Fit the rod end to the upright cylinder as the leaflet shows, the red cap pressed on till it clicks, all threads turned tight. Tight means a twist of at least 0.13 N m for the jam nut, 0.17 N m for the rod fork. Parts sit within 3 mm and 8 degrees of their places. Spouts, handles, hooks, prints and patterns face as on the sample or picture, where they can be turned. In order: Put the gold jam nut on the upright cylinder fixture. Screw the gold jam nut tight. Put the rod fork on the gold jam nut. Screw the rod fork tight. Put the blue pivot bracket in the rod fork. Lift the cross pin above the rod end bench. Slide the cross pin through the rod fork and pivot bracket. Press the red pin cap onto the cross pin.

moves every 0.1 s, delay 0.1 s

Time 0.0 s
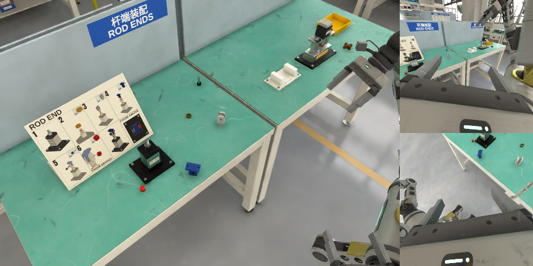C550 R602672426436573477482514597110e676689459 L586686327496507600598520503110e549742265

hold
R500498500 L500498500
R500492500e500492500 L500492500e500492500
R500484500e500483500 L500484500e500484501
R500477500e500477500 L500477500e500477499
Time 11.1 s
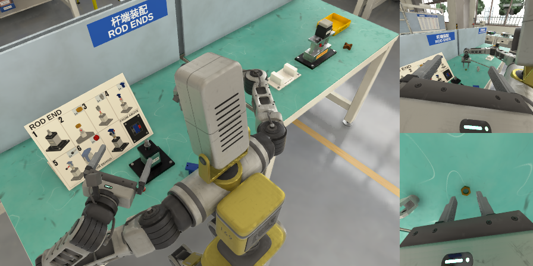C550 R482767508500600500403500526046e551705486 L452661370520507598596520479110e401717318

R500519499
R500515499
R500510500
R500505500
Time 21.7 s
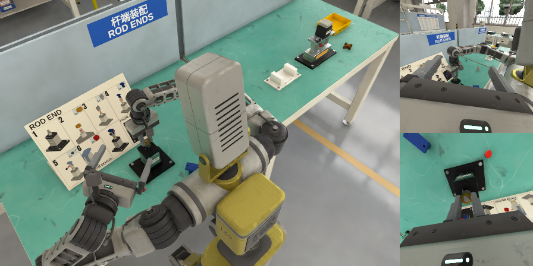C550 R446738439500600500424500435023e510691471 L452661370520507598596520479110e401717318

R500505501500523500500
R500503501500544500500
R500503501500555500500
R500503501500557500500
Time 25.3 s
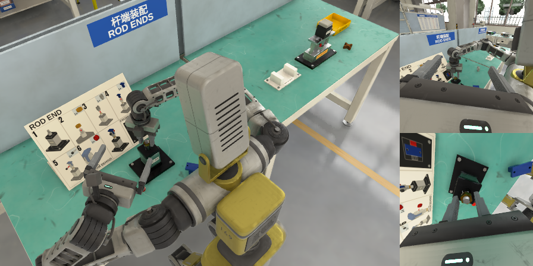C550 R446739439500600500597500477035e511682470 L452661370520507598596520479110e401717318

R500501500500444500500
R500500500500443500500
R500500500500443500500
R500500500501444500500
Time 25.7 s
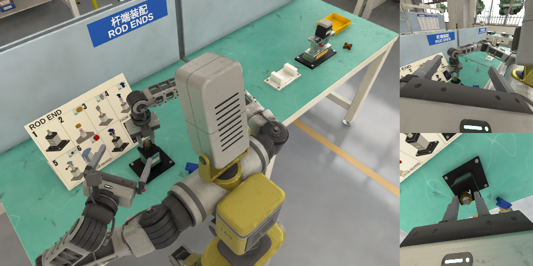C550 R446739439500600500584500555035e511685471 L452661370520507598596520479110e401717318

R500500500500444500500
R500499500500443500500
R500500500500443500500
R500500500500443501500
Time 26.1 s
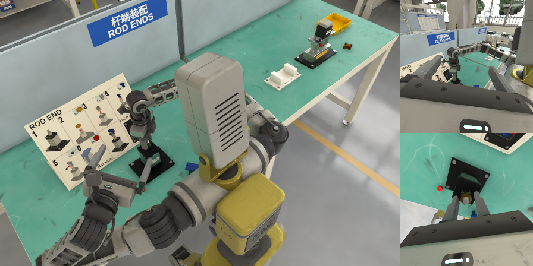C550 R446739439500600500505500600035e511688471 L452661370520507598596520479110e401717318

R500500500500443501500
R500499500500443500500
R500500500500443500500
R500500500500444500500
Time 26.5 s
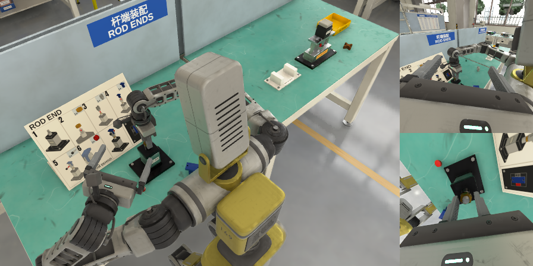C550 R446739439500600500437500577035e511689471 L452661370520507598596520479110e401717318

R500500500501444500500
R499499500501443500500
R500500500500443500500
R500500500500443500500
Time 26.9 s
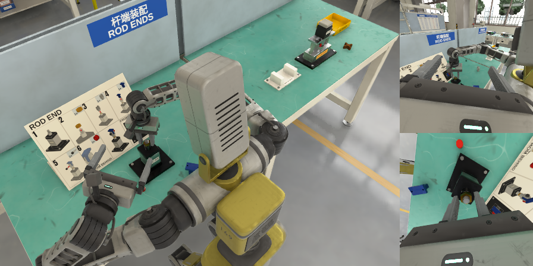C550 R446739439500600500400500505035e510691471 L452661370520507598596520479110e401717318

R500500500500445500500
R500500500500462500500
R500500500500484500500
hold
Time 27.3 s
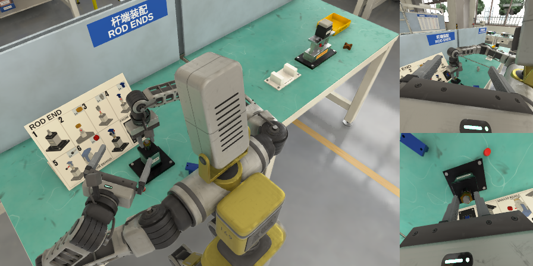C550 R446739439500600500424500435035e510692471 L452661370520507598596520479110e401717318

R500500500500500500485
hold
R500500500500502500500
R500500500500519500500
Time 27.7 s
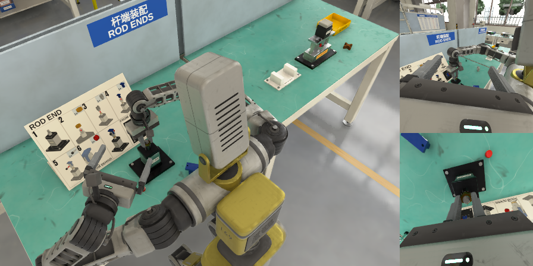C550 R446739439500600500424500435023e510692471 L452661370520507598596520479110e401717318

R500500500500541500495
R500500500500554500500
R500500500500556500500
R500500500500557500500e502492500
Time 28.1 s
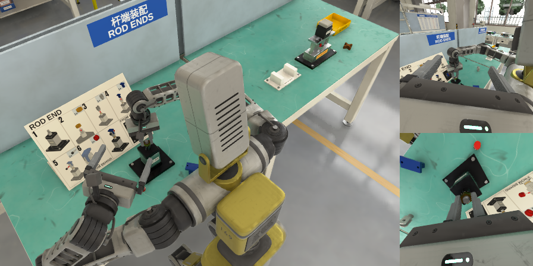C550 R446739439500600500402500479023e510692471 L452661370520507598596520479110e401717318

R500500500500557500500
R500500500500557500500
R500500500499557500500
R499500500499557500500
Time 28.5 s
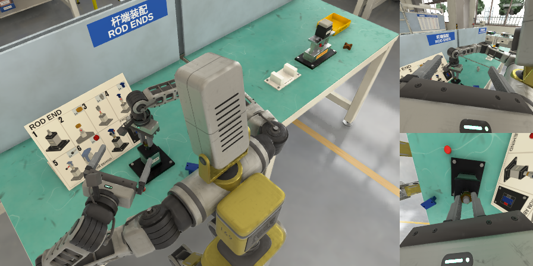C550 R446739439500600500419500559023e510689471 L452661370520507598596520479110e401717318

R499500500500556500500
R499500500500556500500
R499500501499557500500
R499500501499557500500
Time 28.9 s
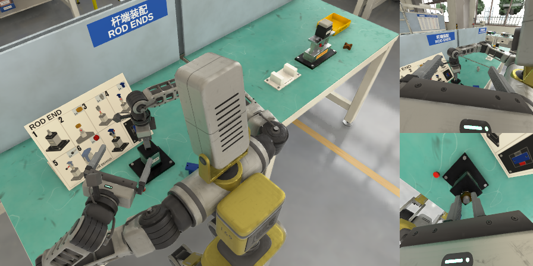C550 R446739439500600500489500599023e511687471 L452661370520507598596520479110e401717318

R499500501500557500500
R499500501500557500500
R499500501500557500500
R499500501500557500500
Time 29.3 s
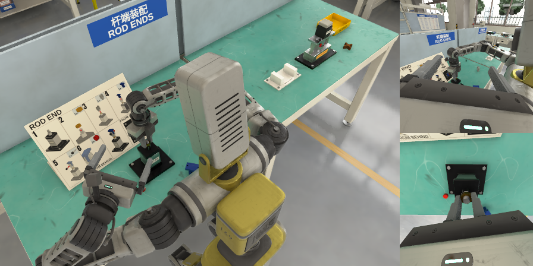C550 R446739439500600500566500575023e511686471 L452661370520507598596520479110e401717318

R499500501500557500500
R499500501500557500500
R500500501500556500500
R500500501500538501500
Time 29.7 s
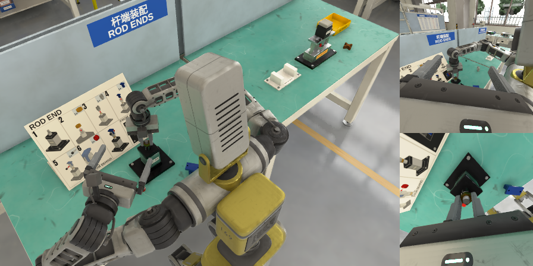C550 R446739439500600500600500501023e511683470 L452661370520507598596520479110e401717318

R500500501500516500500
hold
hold
R500500501500500500512
